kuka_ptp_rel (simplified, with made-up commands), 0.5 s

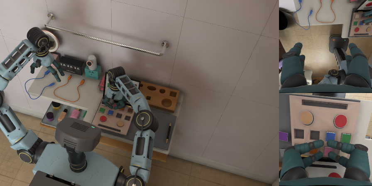R joints 108 -3 -109 52 -54 97 134, 487 22 49, -25 -3 -97, -14 99 0, 5, tips 19 -11 109, 19 11 109, -19 14 114, -19 -14 114. L joints -15 136 48 81 -46 116 -63, 392 310 321, 0 0 -100, 0 -100 0, 112, tips 19 66 131, 19 -66 131, -19 -66 131, -19 66 131. Torso joints 507. Base. Camera -403 -338 1525, 57 15 -81, 32 -94 6

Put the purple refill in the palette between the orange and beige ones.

R: PTP_REL {A1 4.78, A2 15.94, A3 -0.63, A4 22.59, A5 -11.04, A6 1.90, A7 -40.95}
R: GRIP(34.6)
R: SET_thumb({thumb_x 0.0, thumb_y -12.5, thumb_z 1.0})
R: SET_index({index_x 0.0, index_y 12.4, index_z 0.9})
R: SET_middle({middle_x 0.0, middle_y 11.2, middle_z -1.0})
R: SET_ring({ring_x 0.0, ring_y -11.2, ring_z -1.0})
L: PTP_REL {A1 0.09, A2 -0.27, A3 -0.08, A4 0.38, A5 -0.08, A6 -0.14, A7 0.09}
SET_torso({t1 1.2})
